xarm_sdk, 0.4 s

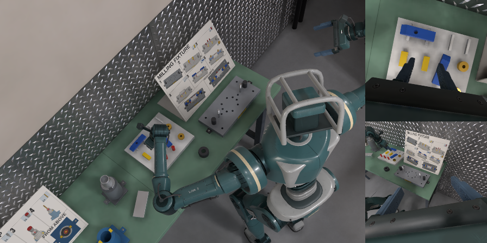R 317 -352 401, 61 60 -52, 77 -60 21, 110. L 484 408 88, 37 13 -92, 32 -95 0, 52. Base. Camera -376 571 1721, 46 -18 -87, -53 -84 -11
right.set_servo_cartesian([316.6, -352.1, 401.3, 158.2, -56.2, 70.2])
right.set_gripper_position(850)
left.set_servo_cartesian([483.9, 407.9, 87.7, -179.9, -23.1, 18.7])
left.set_gripper_position(399)
base.move(0.0, 0.0, 0.0)

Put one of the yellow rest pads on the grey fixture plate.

right.set_servo_cartesian([316.7, -352.0, 401.0, 158.2, -56.2, 70.2])
left.set_servo_cartesian([483.1, 407.4, 77.9, -179.9, -23.2, 18.7])
left.set_gripper_position(244)
base.move(-0.2, 0.1, 0.0)
